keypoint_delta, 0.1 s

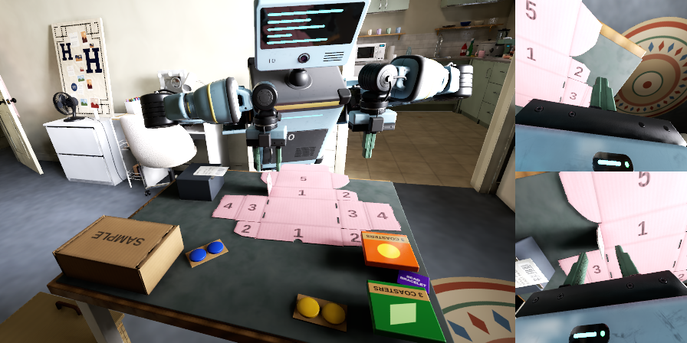R 13 321 705, 0 100 -1, 98 -1 -19, 50. L 301 292 698, -1 100 -1, 100 1 -3, 0. Base. Camera 419, -3 43 90, 100 6 0

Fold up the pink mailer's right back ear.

R500502500509500498491500502 L499500500501500499501500499 B500500500
